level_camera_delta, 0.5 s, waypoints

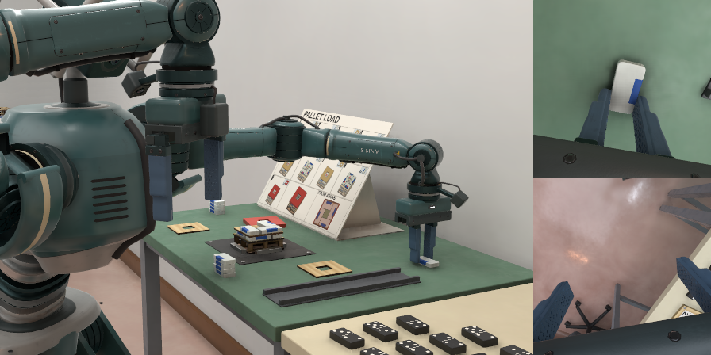R -90 184 858, 0 100 0, 39 0 92, 110. L 319 438 1492, 0 100 0, -87 0 -49, 25. Base. Camera 456, 0 18 98, 100 0 0

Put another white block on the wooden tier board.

R500500500 L450463522500530500491 B500500500
